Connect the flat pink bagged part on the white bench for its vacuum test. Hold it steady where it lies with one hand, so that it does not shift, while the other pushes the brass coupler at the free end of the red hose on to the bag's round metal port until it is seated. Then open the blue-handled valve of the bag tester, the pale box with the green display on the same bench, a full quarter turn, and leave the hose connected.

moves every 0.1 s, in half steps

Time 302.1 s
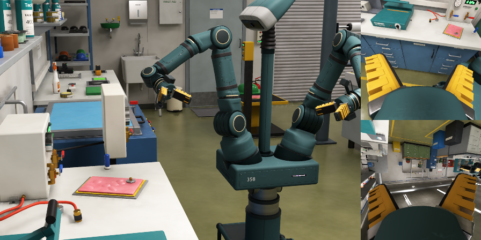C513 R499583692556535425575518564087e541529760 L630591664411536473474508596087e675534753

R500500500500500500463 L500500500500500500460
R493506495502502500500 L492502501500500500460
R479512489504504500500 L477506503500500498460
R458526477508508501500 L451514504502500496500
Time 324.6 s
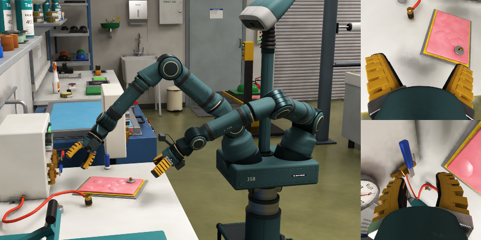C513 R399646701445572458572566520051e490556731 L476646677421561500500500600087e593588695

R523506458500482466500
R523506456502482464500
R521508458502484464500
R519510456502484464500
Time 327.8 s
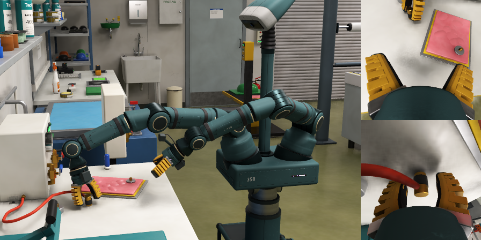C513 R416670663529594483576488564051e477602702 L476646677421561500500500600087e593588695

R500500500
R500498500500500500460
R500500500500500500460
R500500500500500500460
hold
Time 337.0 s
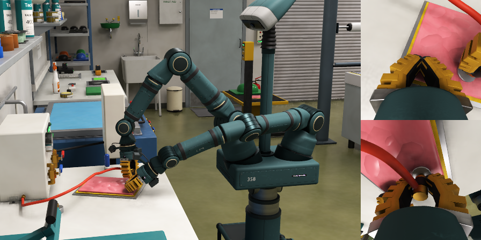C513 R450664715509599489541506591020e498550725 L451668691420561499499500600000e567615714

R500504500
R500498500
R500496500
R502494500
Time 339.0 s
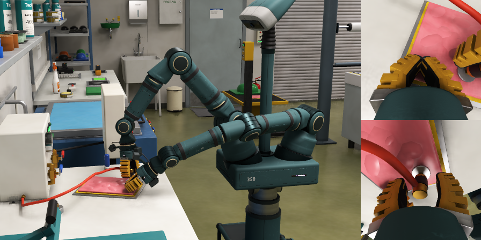C513 R450663715510599490541505591051e499549726 L451668690421561499499500600000e567615713

hold
hold
hold
R498490502
R496478502
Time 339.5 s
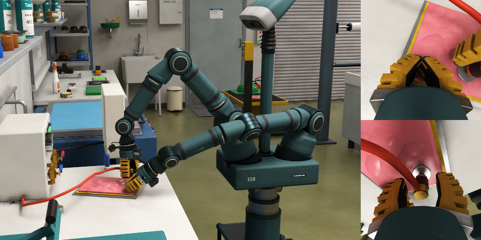C513 R450662715510599490541505591051e499549726 L451668690421561499499500600000e567615713

R492462503
R488452503500502500500
R482448502496506503500
R474454501493510507500
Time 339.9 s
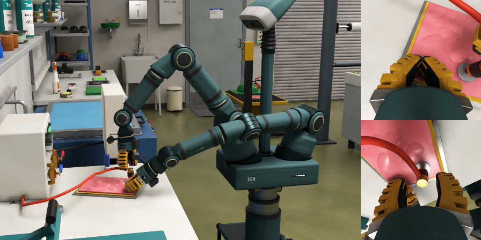C513 R447653715508599488542507590051e503545729 L451668690421561499499500600000e567615713

R462464499488516515500
R454476495486520518500 L502508500
R451482492481524520500 L508498501
R453484492481524520500 L518484498500500498540
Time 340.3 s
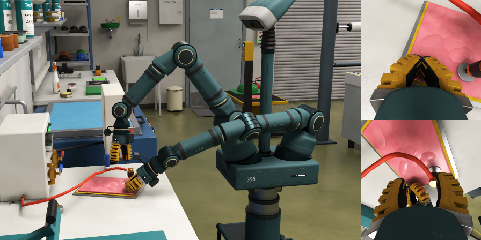C513 R439647714495598478553521583051e504544732 L451668691421561500499500600000e568614713

R452482496481526522500 L533464490500500498540
R452482496481524524500 L547448479500500500540
R450482496481526524500 L562440467500500500540
R452484494481524522500 L571440458500500500540
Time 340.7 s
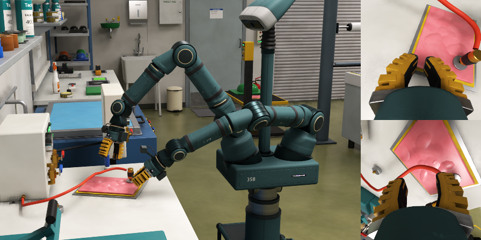C513 R429644713475592468561540568051e504543733 L460659687421561499499500600026e576599706

R450486494481524522500 L574438452500500500540
R450490494481524522500 L570444456500502498540
R446498494481526524500 L555456464500502498540
R444504493481526522500 L535472478500502500540
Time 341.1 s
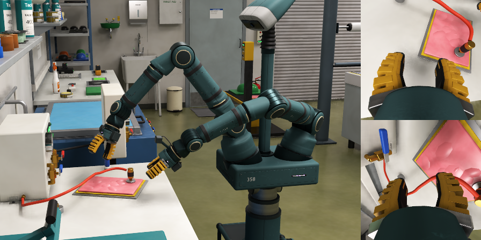C513 R418641712456582463564558550051e502545734 L474648678421561499499501600066e589587698

R442508495481524522500 L515486490502500500521
R440510493481524522500
R442512495483526522500 L500500500
R440512493481526522500
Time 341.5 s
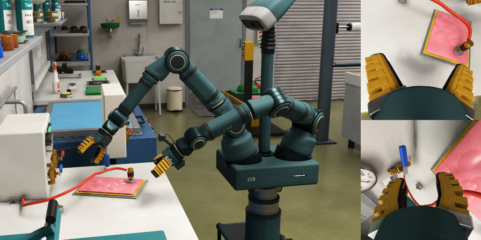C513 R406643711438569463562572530051e496550732 L476646677421561500499500600087e592586697

R442510495483524522500
R448510494483522522500
R460506495488516517500
R474504497493510511500
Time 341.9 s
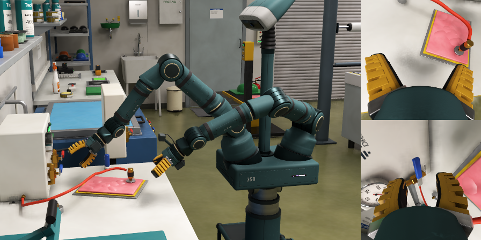C513 R396645710424556466555583513051e491556726 L476646677421561500499500600087e592586697

R488500499497506506500
hold
R500500500500500502500
hold
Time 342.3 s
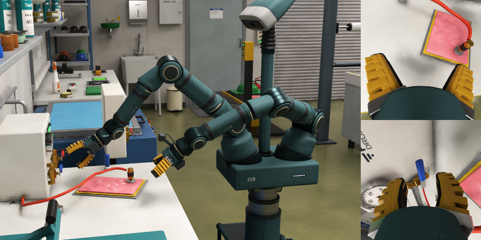C513 R394645710422553468553584510051e490558725 L476646677421561500499500600087e592586697

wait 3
R500500498
hold
hold
R502500500
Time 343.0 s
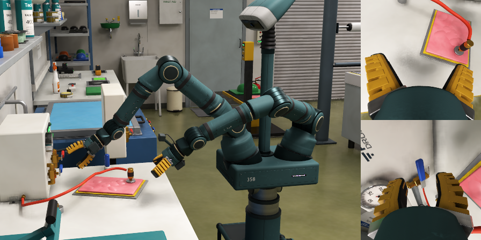C513 R394645710422553467553584510051e490558725 L476646677421561500499500600087e592586697

hold
hold
R492504497498500500491
R483512494
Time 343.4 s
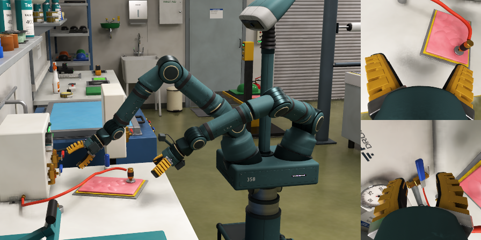C513 R394646709422553467553584510051e490558725 L476646677421561500499500600087e592586697

R469522488e476528497
R462526483
R458528483
R462526483
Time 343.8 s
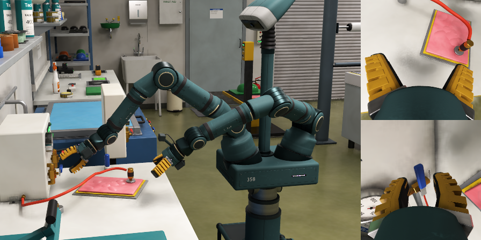C513 R387651706422553467553584510044e484565723 L476646677421561500499500600087e592586697

R469522488
R475518491
R483512494
R491506495
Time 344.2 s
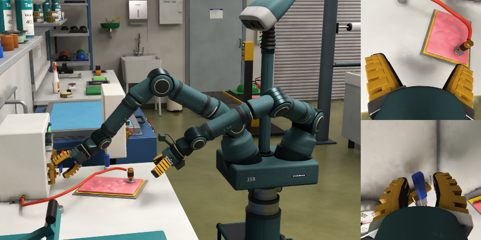C513 R381655704422553467553584510044e481571722 L476646677421561500499500600087e592586697

R496502498
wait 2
R500500500500500500460
R500500500500500500460
R500500500500500500460
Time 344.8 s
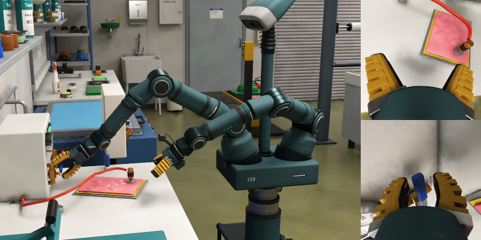C513 R381655704422553467553584510044e480571722 L476646677421561500499500600087e592586697

hold
R500500500500500500460
hold
R502500500502500500500
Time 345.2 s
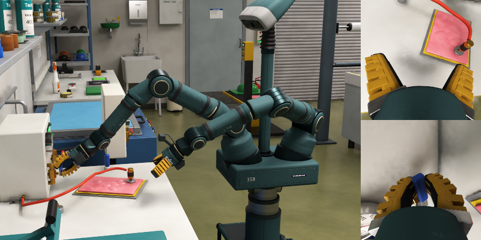C513 R380655704422553467553584510016e480571722 L476646677421561500499500600087e592586697

R502496500506496501500
R504490500514492504500
R504482500521486509500
R504478498527482511500
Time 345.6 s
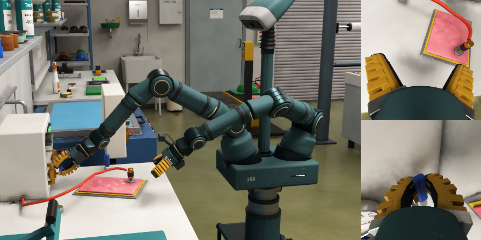C513 R380653704422553468550585519016e481571721 L476646677421561500499500600087e592586697

R504476497531478514500
R507474495531478514500
R507474491531478514500
R507476491531478514500
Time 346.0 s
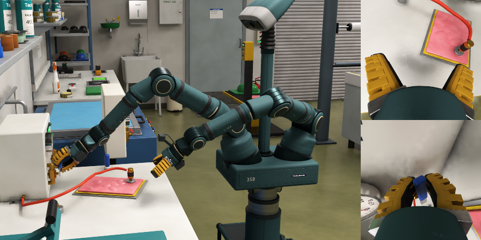C513 R380649703422553468538582543016e483569719 L476646677421562500499500600087e592586697

R509478489531478514500e511486495
R510480487531478512500e511486495
R510480485531478512500
R510482485531476512500
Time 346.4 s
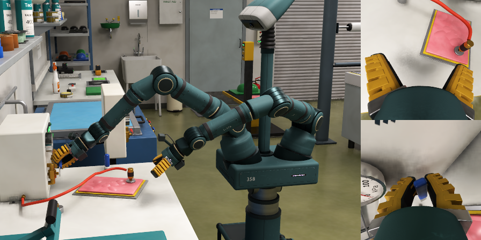C513 R380646701422553468524573564015e485567717 L476646677421561500499500600087e592586697

R512484483531476514500
R512484483531476514500
R512486481531476514500
R513488479531476512500
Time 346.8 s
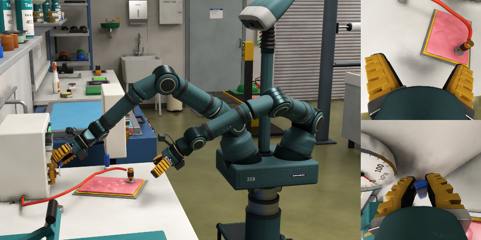C513 R381643699421553468507558581015e487566714 L476646677421562500499500600087e592586697

R513490479531476512500
R513490479531476514500
R513492479529476513500
R513494477529476512500
